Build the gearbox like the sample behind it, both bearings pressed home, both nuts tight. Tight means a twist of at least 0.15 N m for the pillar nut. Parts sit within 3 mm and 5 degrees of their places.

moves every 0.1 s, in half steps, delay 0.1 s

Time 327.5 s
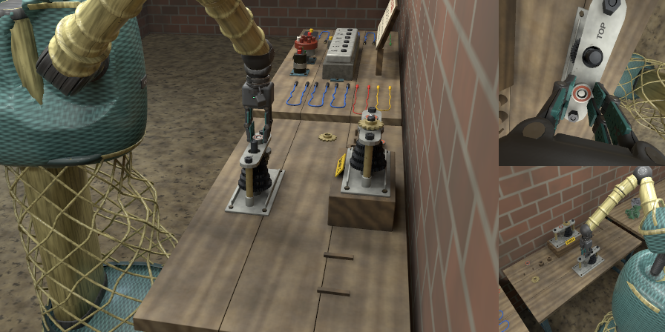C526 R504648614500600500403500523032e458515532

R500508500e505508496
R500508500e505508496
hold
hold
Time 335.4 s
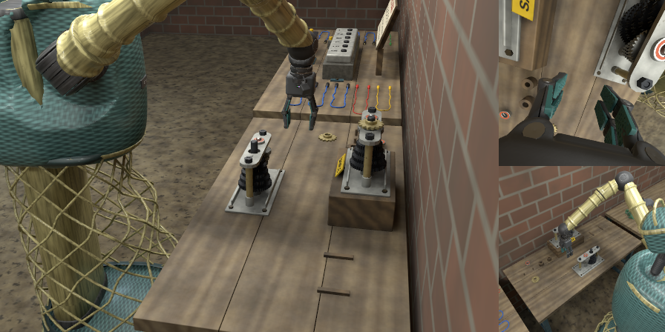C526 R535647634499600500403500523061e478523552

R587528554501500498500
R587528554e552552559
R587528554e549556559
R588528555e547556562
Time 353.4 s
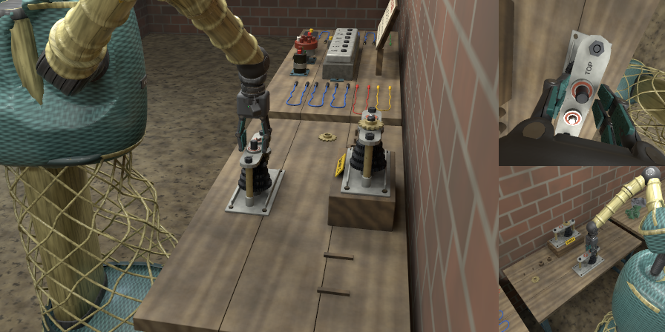C526 R500649600500600500403500523051e449519519

R510456514
R521450532500500500531e502482518
R538462557e532484542
R551480577e557488565
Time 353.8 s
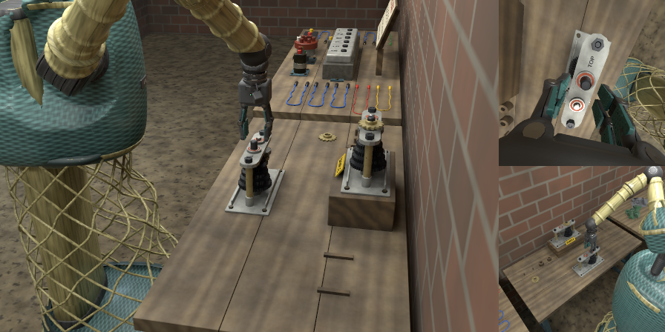C526 R503640604500600500403500523052e447516521

R556498587e571494577
R556512587e575504580
R556520587e575510580
R556524587e571518580
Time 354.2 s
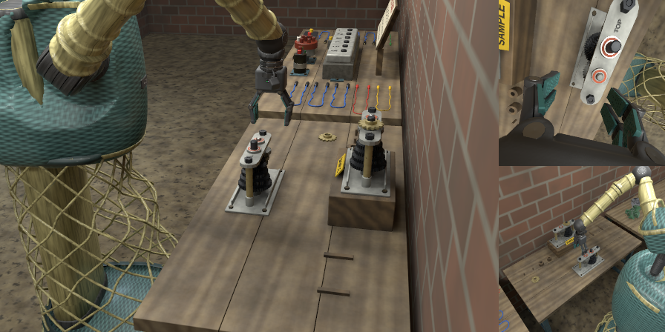C526 R514639622500600500403500522082e462514537

R558524588e567522579
R556524587e564524579
R556524587e559528579
R558526585e555532578
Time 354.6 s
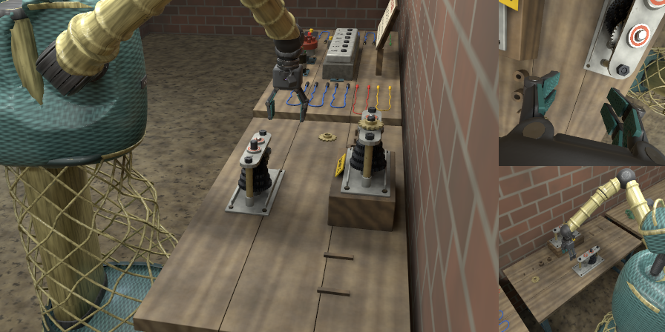C526 R527644641500600500403500522082e477518555

R558526585e552534579
R558526585e548536578
R558526585501502498500e545540578
R556526584e542544576
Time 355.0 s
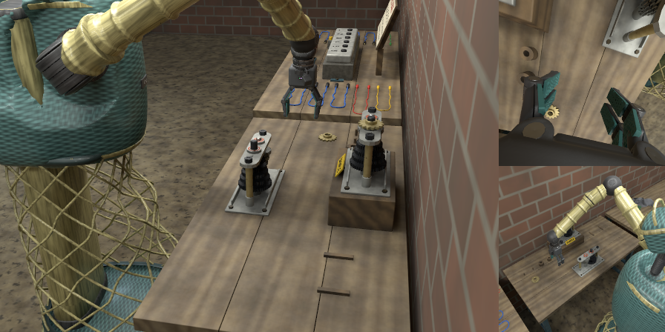C526 R538649658499600500403500522082e489526573

R556528584e539546579
R556532584e537550580
R557536582e533556578
R555544578e531562578
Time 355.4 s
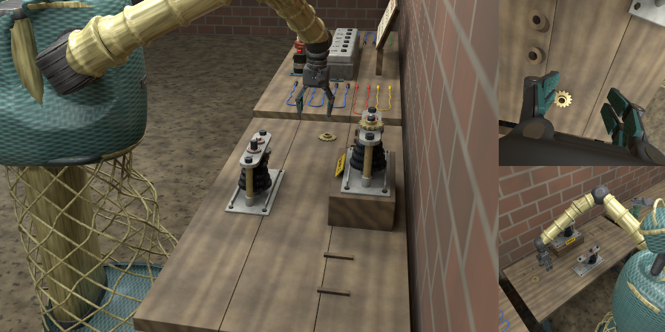C526 R552656679499600500403499523082e498537591

R550558572e527566576
R542568562e525570569
R530574544e521568554
R519572526
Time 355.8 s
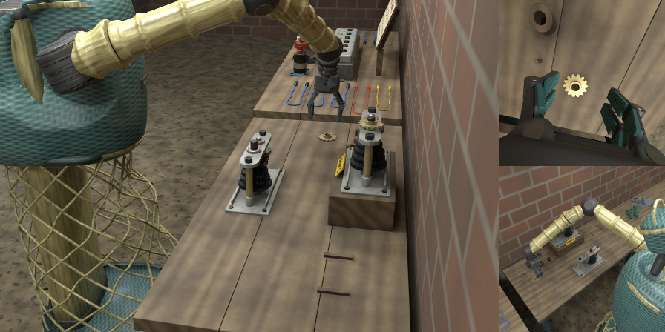C526 R563667695499600500403499523082e504552608

R510552510
R504532501
hold
R498504499500500500500
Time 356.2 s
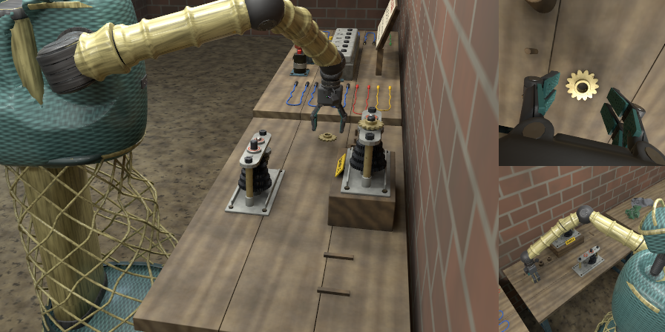C526 R566678699500600500403500523082e507561613

hold
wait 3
R500498497
hold
hold
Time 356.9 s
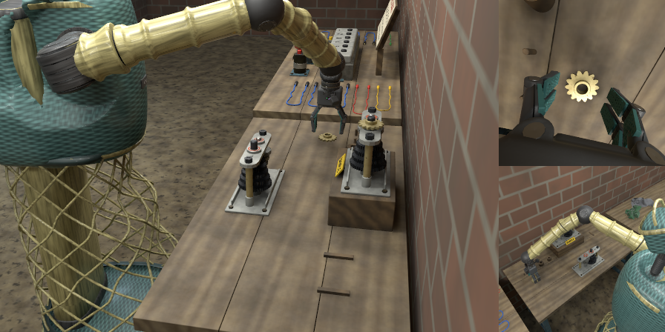C526 R566679699500600500403500523082e507561613

hold
R500504500
R500512500
R497520500
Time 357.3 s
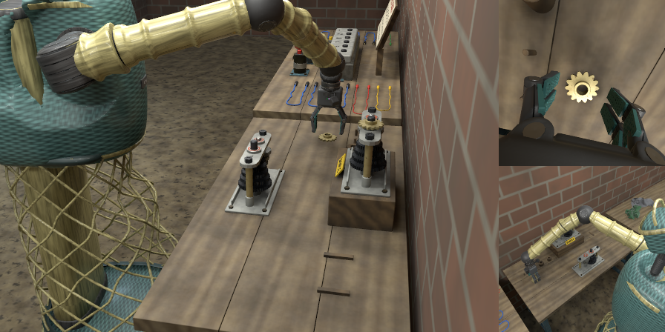C526 R566680699500600500403500523082e507561613

R497524500
R500520500
R500514500
R500506500
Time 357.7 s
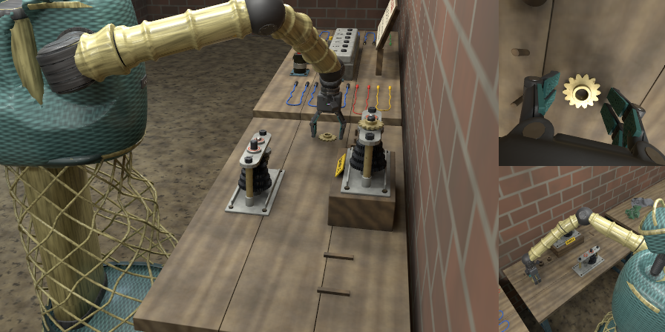C526 R565685699500600500403500523082e507564614

hold
R500500500500500500463
hold
hold
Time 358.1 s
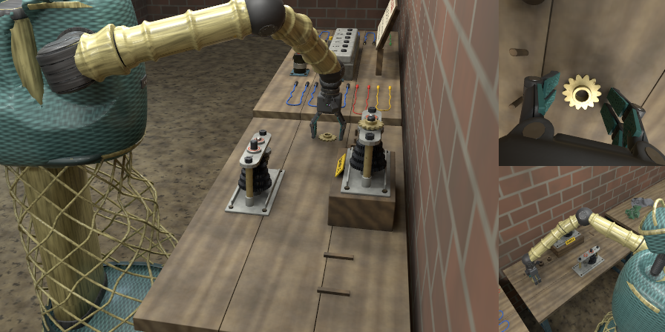C526 R565685699500600500403500523078e507564614

hold
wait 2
R500496500
R500488500
R498474499e498488489
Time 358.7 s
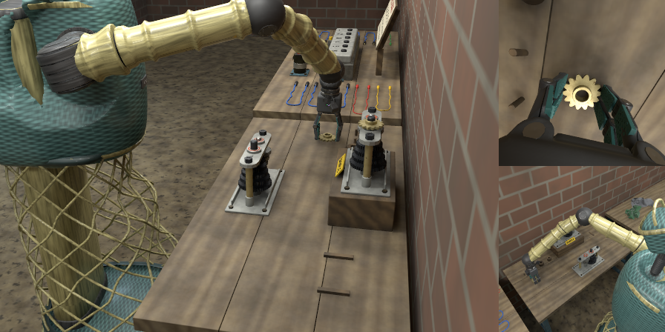C526 R565685699500600500403500523059e507564614

R495450494e495472479
R490428486
R479418468
R465420449
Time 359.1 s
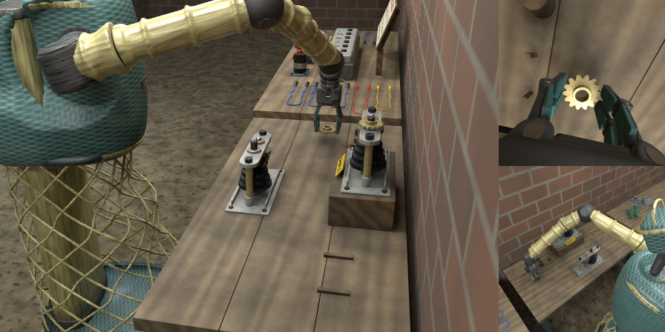C526 R565678698500600500403500523059e506557610

R459430434e476430427
R452442426e473436420
R446454420e469440419
R446460417e466444420
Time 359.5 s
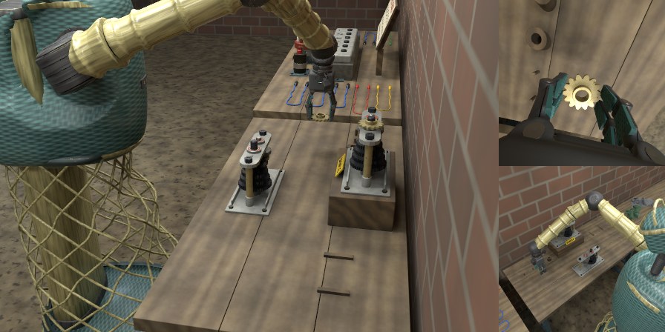C526 R555660684501600501403500523059e500541596

R444466416e463450420
R444470413e461454421
R444472413e456456420
R444470413e453460420
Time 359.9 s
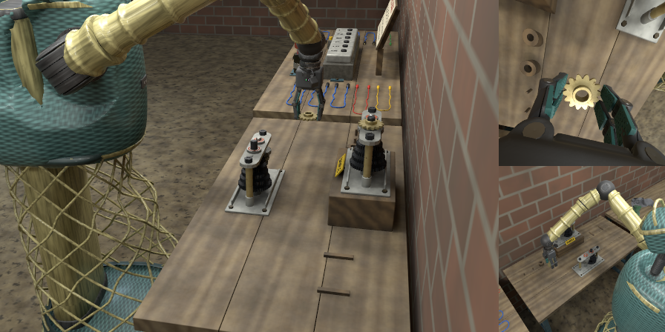C526 R543652665500600501403500523059e492529578

R442470415e451464421
R442470415e447466419
R444470413e443468418
R444472413e439472420
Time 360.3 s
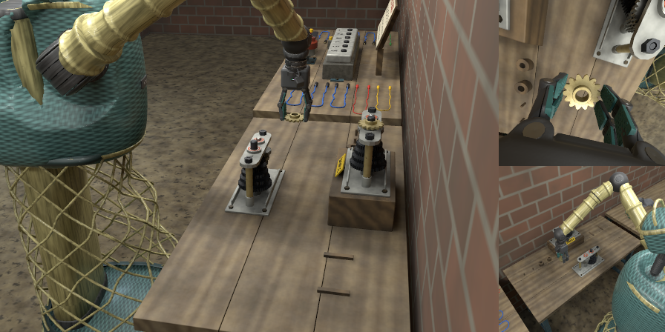C526 R531646646500600501403500523059e480520560

R444472413e435476419
R445472415e431480417
R444472413e427486416
R442474412e423490418
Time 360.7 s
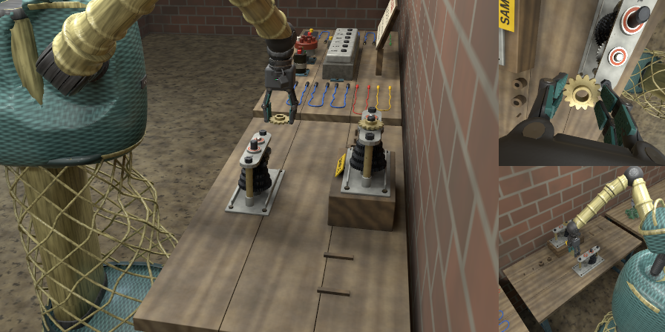C526 R518639627500600501403500523059e466515542

R444478413e420496419
R444486416e421502422
R450502425497498500500e435510432
R461516441
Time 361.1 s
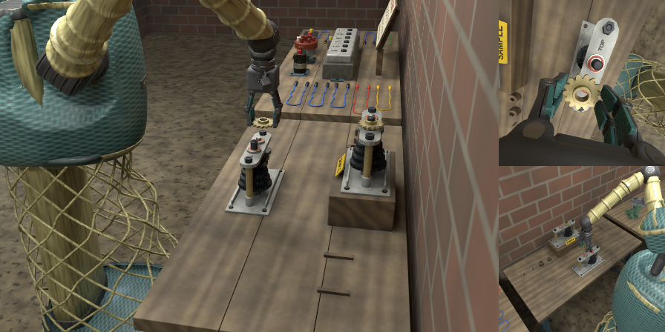C526 R506635608500600501403500523059e448514523

R480524466
R494524488
R498514499
hold
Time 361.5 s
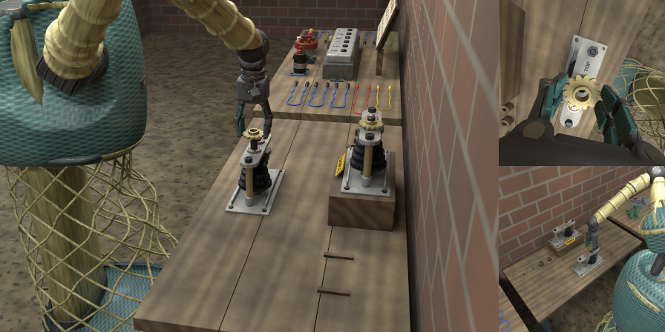C526 R500639600500600500403500523059e443516517

hold
R500500500
hold
hold
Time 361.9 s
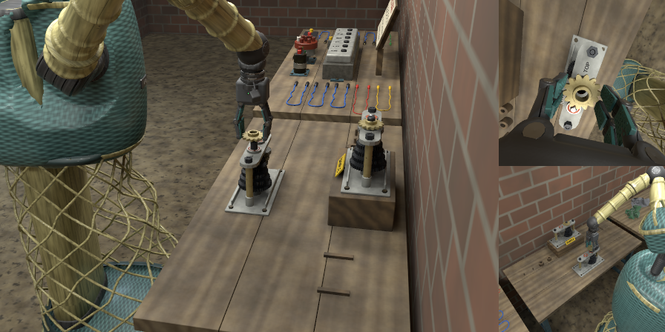C526 R500640600500600500403500523059e443516517

hold
R500498503
hold
hold
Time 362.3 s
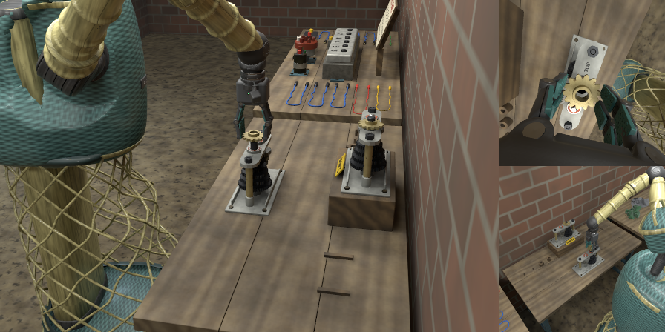C526 R500640600500600500403500523059e443516517

hold
hold
R500502500
R500506500
R499510502
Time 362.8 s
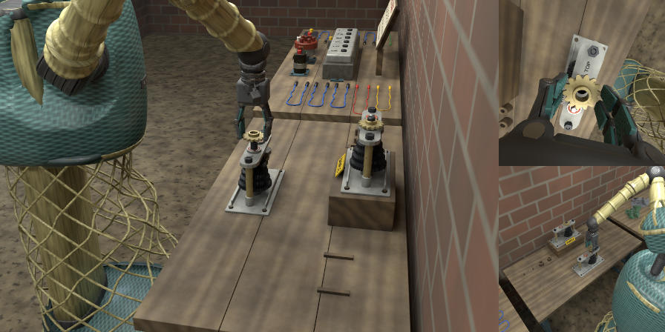C526 R500641600500600500403500523059e444516517

R499508502
R500508500501500498500
R500508500
R499508502
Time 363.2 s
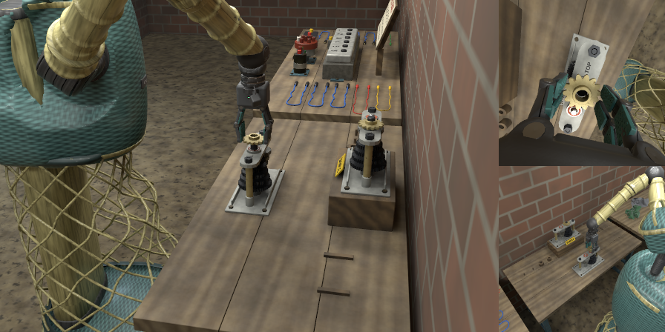C526 R500642600500600500403500523059e444517518

R499508502
R500510500
R500508500
R500506500
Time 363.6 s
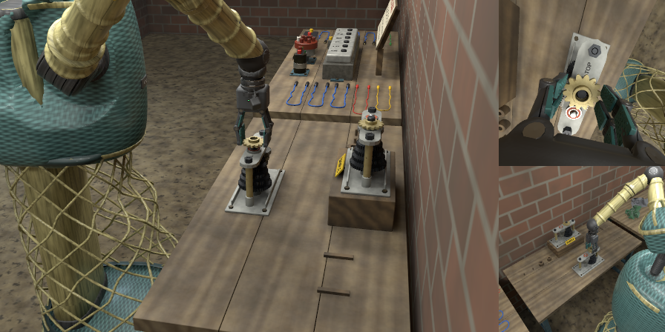C526 R500645600500600500403500523059e446518518

R500508500
R500508500
R499508502
R499508502e507508497
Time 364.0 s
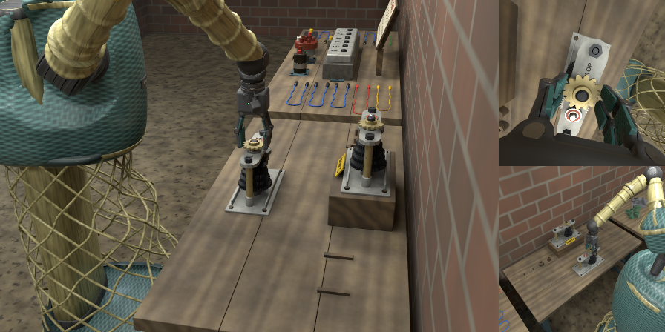C526 R500647600500600500403500523059e447518518

R500508500
R500506500
hold
hold
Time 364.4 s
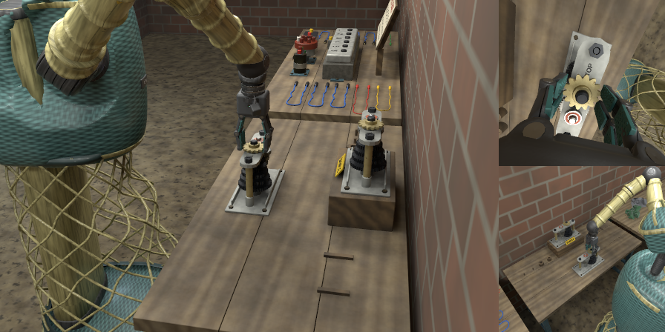C526 R500649600500600500403500523059e448519518

hold
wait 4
R500498500500500500514
hold
hold
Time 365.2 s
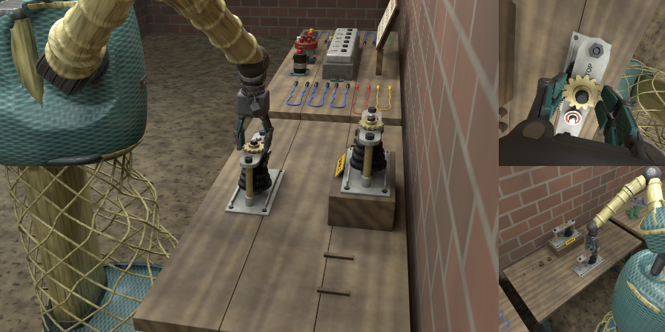C526 R500648600500600500403500523062e448519518

R499500502
R499496502
R500486500
R500468500
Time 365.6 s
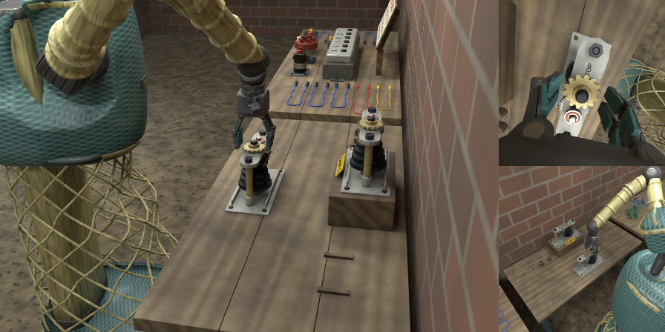C526 R500648600500600500403500523074e448519518

R499450502
R499430502500500500539e459482488
R499414502e452480485
R500414500e455480488
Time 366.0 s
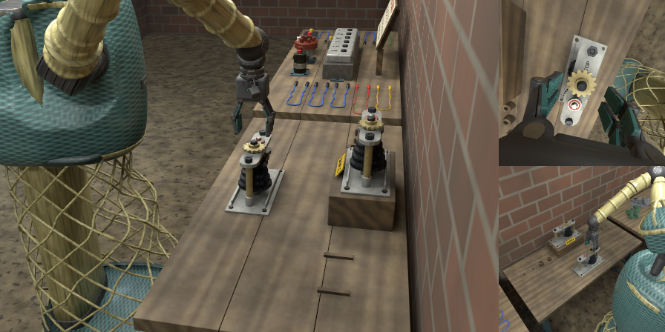C526 R500635600501600500403500523079e441516516

R500424500e463482493
R502444501e473486496
R502464501e484492498
R500480500
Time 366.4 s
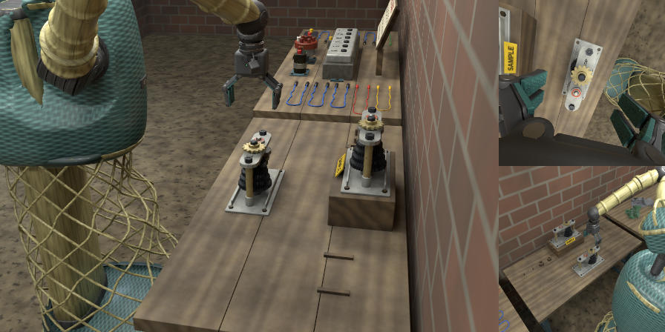C526 R500620600501600500403501523112e432512514

hold
hold
hold
hold
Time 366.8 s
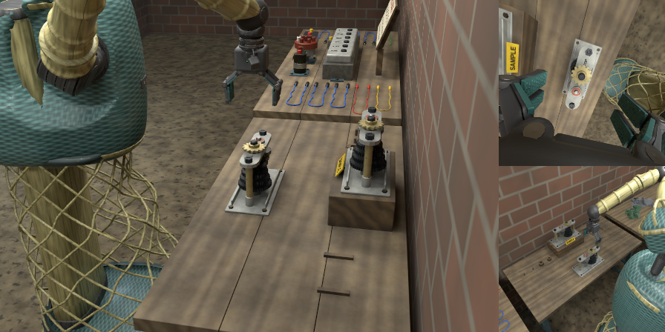C526 R500618600500600500403500523112e431511514

hold
hold
hold
hold
